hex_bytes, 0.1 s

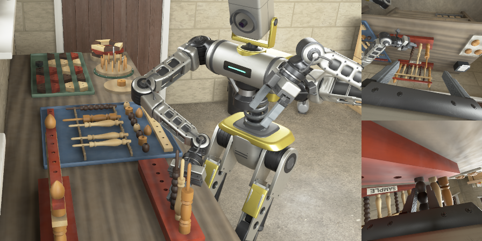R 32 842 1220, -37 50 -78, 90 0 -43, 23. L 247 523 1182, -53 85 -6, 11 0 -99, 110. Base. Camera 918, 3 43 90, 100 -6 0

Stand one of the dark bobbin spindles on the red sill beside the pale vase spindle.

800800800800800800FFE800800800800800800000800800800
